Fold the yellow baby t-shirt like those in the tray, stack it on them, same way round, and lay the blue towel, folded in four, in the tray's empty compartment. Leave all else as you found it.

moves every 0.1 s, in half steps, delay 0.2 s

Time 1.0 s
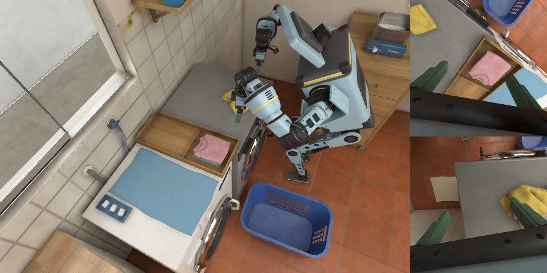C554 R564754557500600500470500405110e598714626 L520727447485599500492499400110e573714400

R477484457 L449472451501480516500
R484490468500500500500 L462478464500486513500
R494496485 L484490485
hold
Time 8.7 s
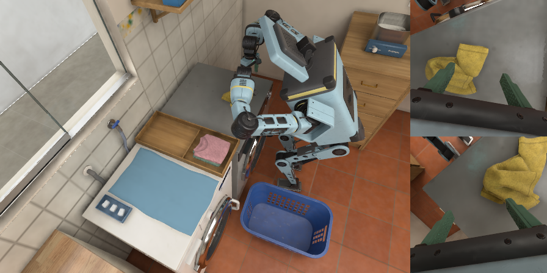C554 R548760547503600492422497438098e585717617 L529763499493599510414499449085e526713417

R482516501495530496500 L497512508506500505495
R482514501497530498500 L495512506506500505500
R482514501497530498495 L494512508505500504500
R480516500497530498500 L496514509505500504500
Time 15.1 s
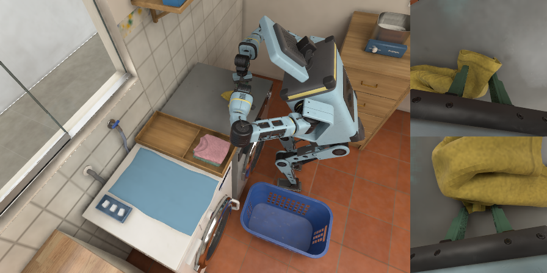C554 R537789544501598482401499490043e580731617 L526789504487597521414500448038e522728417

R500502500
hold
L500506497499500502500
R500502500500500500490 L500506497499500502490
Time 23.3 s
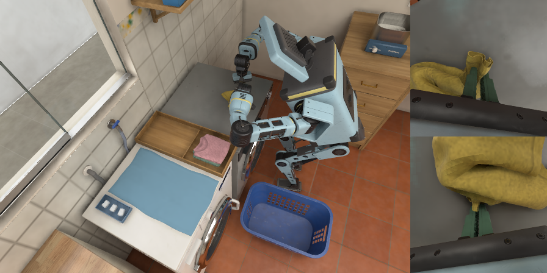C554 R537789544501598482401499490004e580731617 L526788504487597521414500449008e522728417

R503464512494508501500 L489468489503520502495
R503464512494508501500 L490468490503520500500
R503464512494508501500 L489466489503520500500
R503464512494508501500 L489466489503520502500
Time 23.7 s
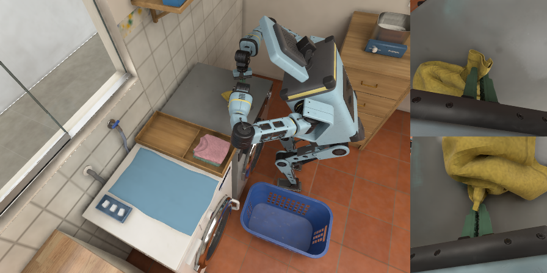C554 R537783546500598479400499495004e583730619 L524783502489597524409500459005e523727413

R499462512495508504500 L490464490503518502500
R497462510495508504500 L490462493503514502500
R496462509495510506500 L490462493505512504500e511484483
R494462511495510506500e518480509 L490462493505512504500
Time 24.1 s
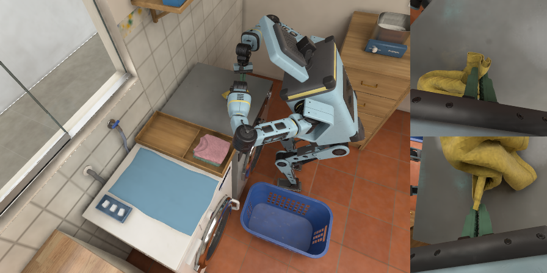C554 R538775549497597475400497501004e587727622 L522775500492596527404500472005e525725409

R496462509495510506500 L490462493505512504500
R494462511495510506500 L489460491505512504500
R494460511495510506500 L490460493505514504500
R496460509495508506500 L492462494505514504500
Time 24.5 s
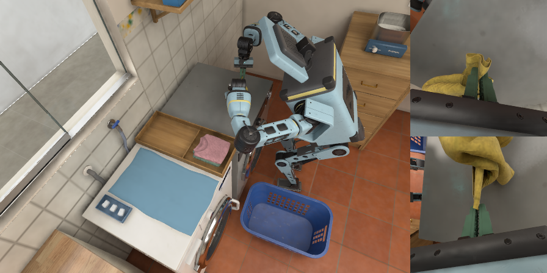C554 R537767551490595471401492508004e591724624 L520767498492594532402498481005e527723405

R496462509494508508500 L490460493506512505500
R496462509494510508500 L490460493505512504500e508490486
R496460509495510506500 L490462493505514504500e507490490
R494460511497510508500 L490462493505514504500e507490490
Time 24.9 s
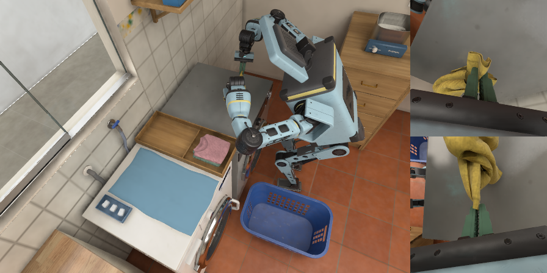C554 R536758553483593468402488515004e595722626 L518758497493593537401496491005e529722402

R494462511497510508500 L490462493505512504500
R494464508495508506500 L492462494505512504500
R496478505496506505500 L495478496503508502500
hold
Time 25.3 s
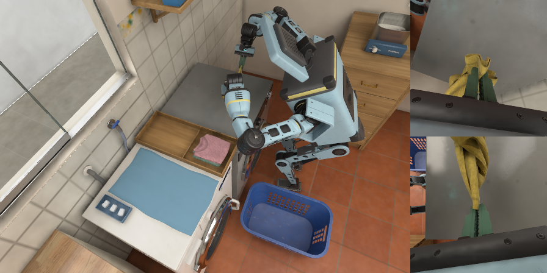C554 R535749555476591467404483523004e598718628 L516750495494591541400493500005e531720400

hold
hold
hold
hold
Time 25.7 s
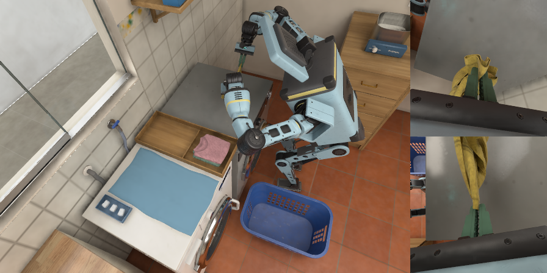C554 R534748556474591466405482525004e599718628 L516748495494591542400493502005e531719399

hold
hold
hold
hold
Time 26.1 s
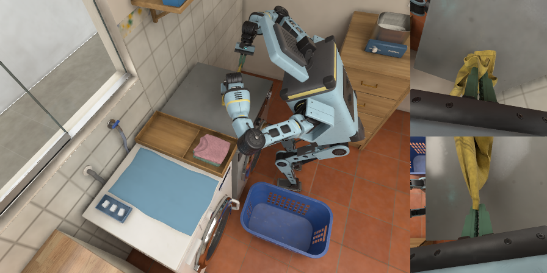C554 R534748556474591466405482525004e599718628 L516748495494591542400493502005e531719399

hold
hold
hold
hold
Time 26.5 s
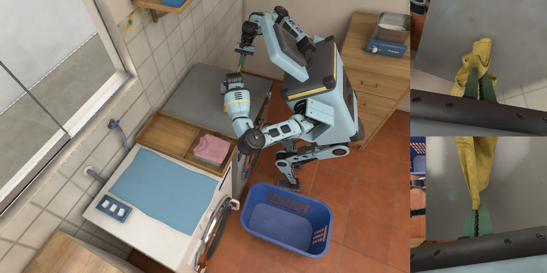C554 R534748556474591466405482524004e599718628 L516748495494591542400493502005e531719399

hold
hold
hold
hold
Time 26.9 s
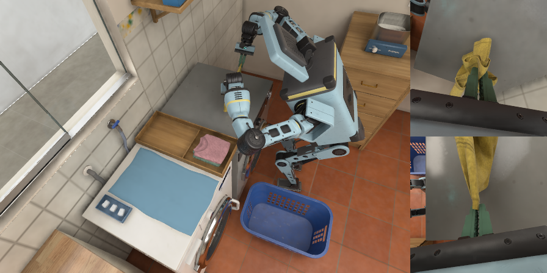C554 R534748556474591466405482524004e599718628 L516748495494591542400493502005e531719399

hold
hold
hold
hold
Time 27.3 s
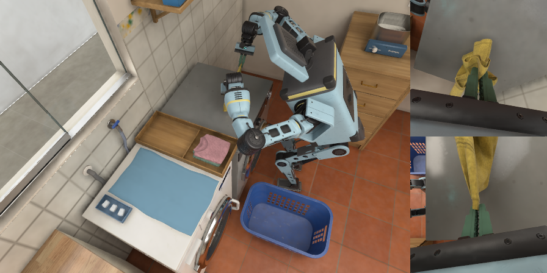C554 R534748556474591466405482524004e599718628 L516748495494591542400493502005e531719399

hold
hold
hold
R498478506496500502500 L494478498504502501500
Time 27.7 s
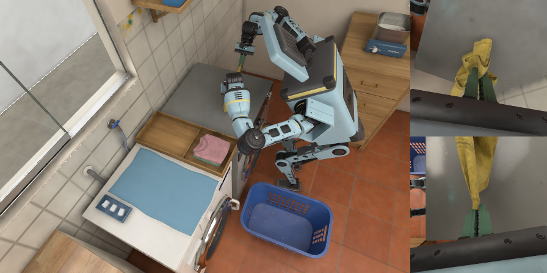C554 R534748556474591466405482524004e599718628 L516748495494591542400493502005e531719399

R493454512494502505500 L488454496508504503500
R490444513492504507500 L488444493509504504500
R491446511492502507500 L485446493509502504500
R490446513492502504500 L485448493510502503500e509484494
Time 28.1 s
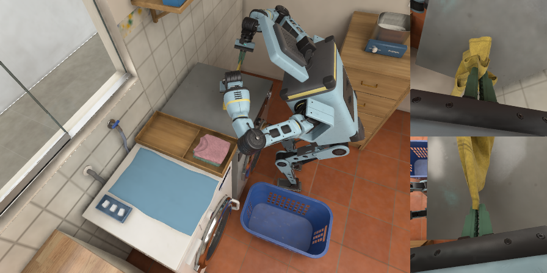C554 R533740557471588463406480526004e601717629 L514740494494588546401491504005e532718399

R489448514492504504500 L485448493508504503500
R490448513492502507500e508484499 L485446493509504504500
R492446514492502507500e508484499 L485446493509504504500
R492446514492504507500e507484498 L486446492509502504500
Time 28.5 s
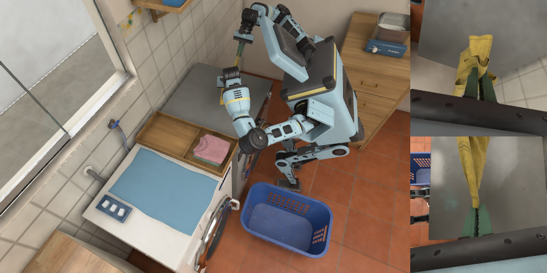C554 R531728560467585458407478529004e602714628 L511728493493585553401488506005e533715398

R491446516492504507500 L485446493508502503500
R491444516492502507500 L483446492508502503500
R493450515494502505500 L484450491508502503500
R496468512 L490470493505502504500
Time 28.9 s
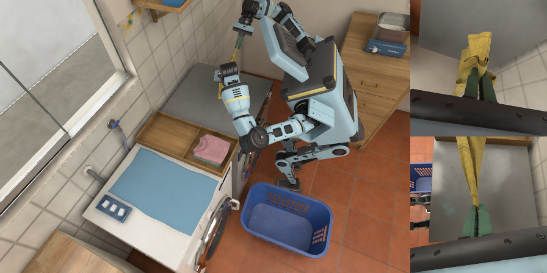C554 R530718562463581454408476531004e603712628 L508718493493581558401486507005e534714398

L495490494
R499498504500502500500
hold
hold
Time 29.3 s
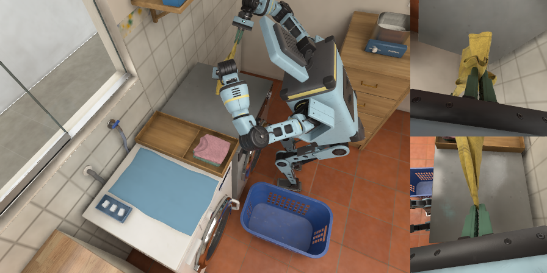C554 R529712563461579452409475532004e603711627 L507712492492578561402484508005e534713399

hold
hold
hold
hold
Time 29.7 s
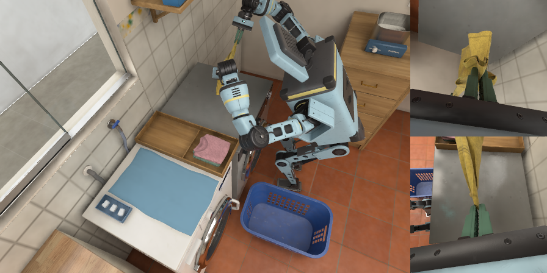C554 R529712563461578452409475533004e603711627 L507712492492578561402484508005e534713399

hold
hold
hold
hold
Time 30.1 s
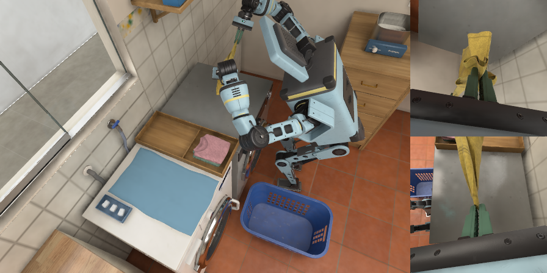C554 R529712563461578452409475533004e603711627 L507712492492578561402484508005e534713399

hold
hold
hold
R505502504 L502502497
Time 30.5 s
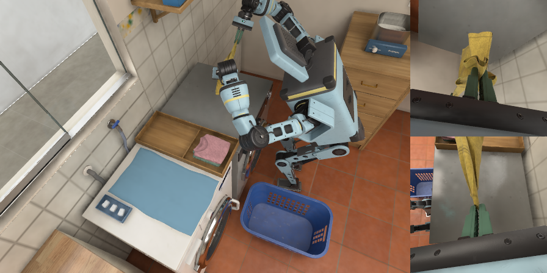C554 R529712563461578452409475533004e603711627 L507712492492578561402484508005e534713399

R520512503502500497500 L519510495496500499500
R538520499502500494500 L536520492494500498500
R548522499502500494500 L545524494494500495500
R548522499502500494500 L548524494494500495500e509500484
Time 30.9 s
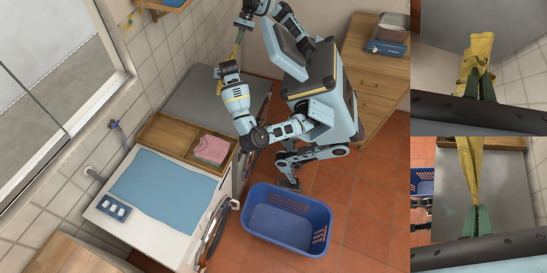C554 R531714563462579452408476532004e604711628 L510714492493579560401485508005e534713398

R548524499500498493500 L548524494494500495500e512496484
R550524498500498493500 L548524494494502495500
R548524499502500494500e530504513 L548524494492502497500
R548524499502500494500 L548524494492500497500
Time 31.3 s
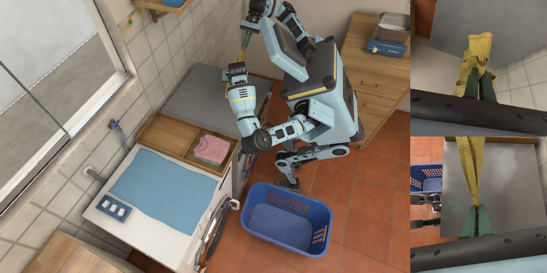C554 R543719561467581452407480531004e610714632 L521720491496582557401489509005e536713395

R550524498500498493500 L548524494494500495500
R548524496502498491500 L546524495494502495500
R547524498 L546524495494502495500
R548524496502500494500 L548524494494500495500
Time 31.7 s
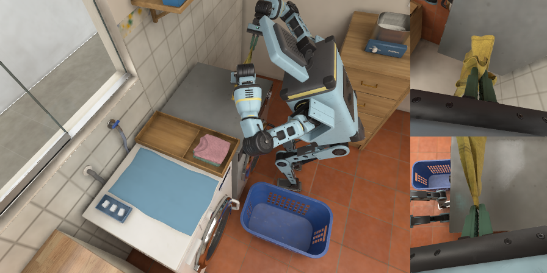C554 R553724560471583452406484530004e616716635 L532724490499584554401492510005e537714393

R550524498502500491500 L549524495494500495500
R544524498502498491500 L544526496492502497500
R522530504 L522530501e500498503
R499536512504500498500 L498536506494500501500e496502505
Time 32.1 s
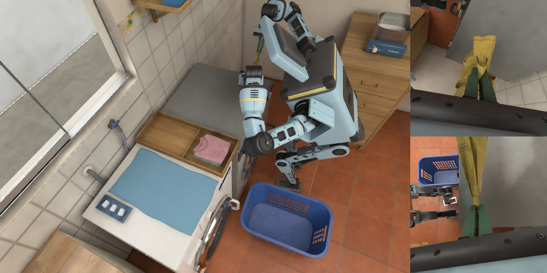C554 R562729559474584453405488530004e620718636 L540729490501586551401495511005e537714392

R486538515506500499500 L486538509493500502500e491506508
R485538513506502499500 L483540509493500502500e489508511
R486540515507502500500 L483540509493498502500e489508511
R486538515507500500500 L486538509e490510510
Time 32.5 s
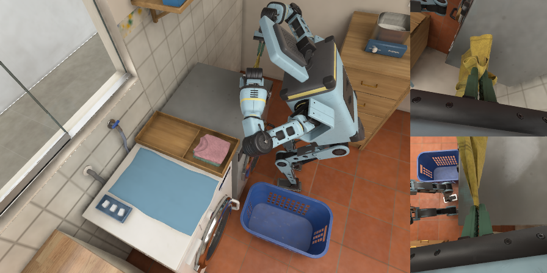C554 R562736561476586455405488529004e622721638 L540736492501588548401494512005e537714393

R486538515506500499500 L486538509493500502500e490508510
R485538513506502499500 L483540509493500502500
R485538513506502499500e497508500 L483540509493500502500
R485538513506500499500e500502500 L484538508493500502500
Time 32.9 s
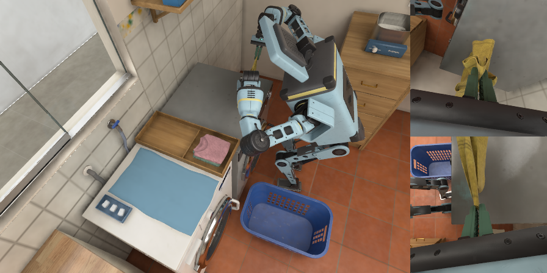C554 R558745564475588459405487529004e621724638 L536745494499590544401493511005e534717396

R481536515506500499500e499506502 L480536510
R477532517506502499500 L476534512496498502500
R473532515506502499500 L473532512496498502500
R473532515 L473532509494500501500
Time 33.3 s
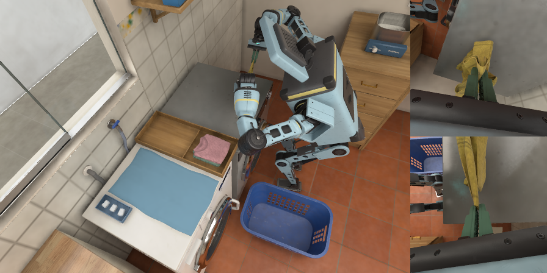C554 R554753567476589462405487529004e620725638 L532753497498591542401493511005e531719399

R473532515504500498500 L473532509494500501500
R475530516506500499500 L473532509
R475530516 L472532511496500502500
R473530515506502499500 L473532512495500504500
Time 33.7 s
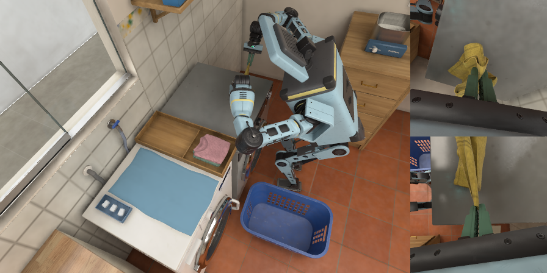C554 R548758569477590464405487529004e618727638 L527758500498592540401493511005e529721402

R472532517 L474532511493498502500
R473532515504500498500 L473532509
R475532516506500499500 L473532509496500502500e492506517
R475532516 L472532511496500502500e492504517
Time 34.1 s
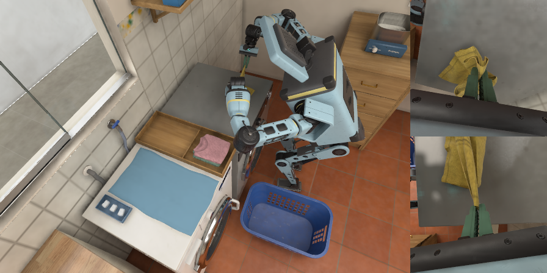C554 R542765573477592467405487528004e614730637 L520766503496593537401492511005e526725407

R473530515504502501500 L473532512494500501500
R472530517506502499500 L472532511494500501500
R471526518 L470528510494500501500
R471522518504500498500 L469522511496498502500
